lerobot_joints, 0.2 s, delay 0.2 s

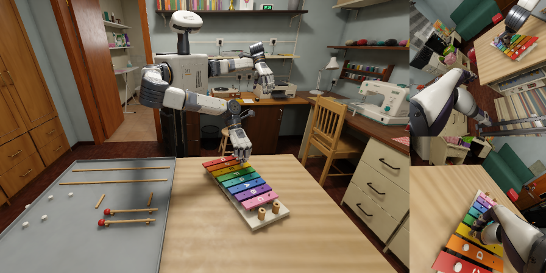R joints 89 33 -107 99 48 -76 100, 605 -142 85, 0 0 -100, 93 -37 0, 0, tips 15 40 125, 24 53 126, 6 53 125, -10 40 66, -21 39 60. L joints 97 68 -74 129 -94 75 -144, 450 201 308, 0 0 -100, -88 48 0, 96, tips 15 12 123, 21 -106 124, 4 -106 125, -13 -107 122, -28 -104 102. Torso joints 707. Base. Camera 974 -717 533, -65 62 -45, 69 72 -1
{"right_j1.pos": 89.1, "right_j2.pos": 32.5, "right_j3.pos": -107.2, "right_j4.pos": 99.2, "right_j5.pos": 48.0, "right_j6.pos": -75.7, "right_j7.pos": 99.8, "right_grip.pos": 0, "right_thumb_x.pos": 15.1, "right_thumb_y.pos": 39.8, "right_thumb_z.pos": 124.7, "right_index_x.pos": 23.9, "right_index_y.pos": 53.0, "right_index_z.pos": 126.0, "right_middle_x.pos": 6.3, "right_middle_y.pos": 52.6, "right_middle_z.pos": 125.4, "right_ring_x.pos": -10.0, "right_ring_y.pos": 40.4, "right_ring_z.pos": 66.0, "right_little_x.pos": -21.4, "right_little_y.pos": 38.8, "right_little_z.pos": 59.8, "left_j1.pos": 97.4, "left_j2.pos": 67.5, "left_j3.pos": -74.2, "left_j4.pos": 129.2, "left_j5.pos": -94.5, "left_j6.pos": 75.2, "left_j7.pos": -144.3, "left_grip.pos": 100, "left_thumb_x.pos": 15.1, "left_thumb_y.pos": 12.0, "left_thumb_z.pos": 123.1, "left_index_x.pos": 21.1, "left_index_y.pos": -105.6, "left_index_z.pos": 124.2, "left_middle_x.pos": 4.0, "left_middle_y.pos": -106.2, "left_middle_z.pos": 125.3, "left_ring_x.pos": -12.5, "left_ring_y.pos": -106.9, "left_ring_z.pos": 121.5, "left_little_x.pos": -28.1, "left_little_y.pos": -104.4, "left_little_z.pos": 102.2, "t1.pos": 706.9, "forward.pos": 0.0, "left.pos": 0.0, "turn_left.pos": 0.0}

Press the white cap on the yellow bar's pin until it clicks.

{"right_j1.pos": 87.3, "right_j2.pos": 32.0, "right_j3.pos": -107.6, "right_j4.pos": 97.8, "right_j5.pos": 46.4, "right_j6.pos": -74.5, "right_j7.pos": 100.3, "right_grip.pos": 0, "right_thumb_x.pos": 17.1, "right_thumb_y.pos": 58.5, "right_thumb_z.pos": 118.1, "right_index_x.pos": 21.7, "right_index_y.pos": 41.8, "right_index_z.pos": 122.4, "right_middle_x.pos": 5.3, "right_middle_y.pos": 43.0, "right_middle_z.pos": 121.3, "right_ring_x.pos": -9.9, "right_ring_y.pos": 40.4, "right_ring_z.pos": 63.0, "right_little_x.pos": -20.4, "right_little_y.pos": 38.8, "right_little_z.pos": 56.6, "left_j1.pos": 97.4, "left_j2.pos": 67.3, "left_j3.pos": -74.2, "left_j4.pos": 128.9, "left_j5.pos": -94.5, "left_j6.pos": 75.2, "left_j7.pos": -144.4, "left_grip.pos": 100, "left_thumb_x.pos": 15.0, "left_thumb_y.pos": 12.0, "left_thumb_z.pos": 123.1, "left_index_x.pos": 21.1, "left_index_y.pos": -105.6, "left_index_z.pos": 124.2, "left_middle_x.pos": 4.0, "left_middle_y.pos": -106.2, "left_middle_z.pos": 125.3, "left_ring_x.pos": -12.6, "left_ring_y.pos": -106.9, "left_ring_z.pos": 121.5, "left_little_x.pos": -28.2, "left_little_y.pos": -104.4, "left_little_z.pos": 102.2, "t1.pos": 707.0, "forward.pos": 0.1, "left.pos": 0.1, "turn_left.pos": 0.0}
